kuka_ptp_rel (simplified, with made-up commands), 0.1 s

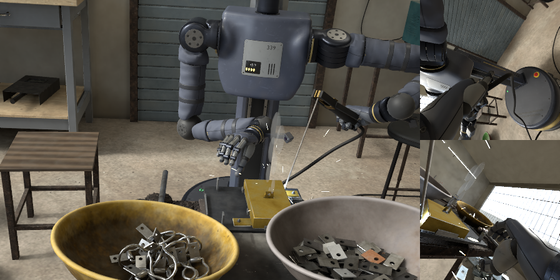R joints 0 4 -60 114 -82 -86 73, 430 -39 656, 71 -26 -65, 58 -31 75, 55, tips 15 12 124, 21 82 125, 4 82 125, -12 82 121, -28 85 109. L joints 68 89 -84 123 136 -90 -138, 245 277 712, -4 -50 -87, 92 32 -22, 0, tips 63 -97 79, 22 -42 62, 5 -44 80, -11 -35 71, -29 -46 76. Torso joints 443. Base. Camera 1660 26 1296, -90 -10 -42, -14 99 6

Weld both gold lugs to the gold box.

L: PTP_REL {A1 -0.16, A2 -0.04, A3 -0.10, A4 -0.16, A5 -0.14, A6 0.06, A7 -0.23}
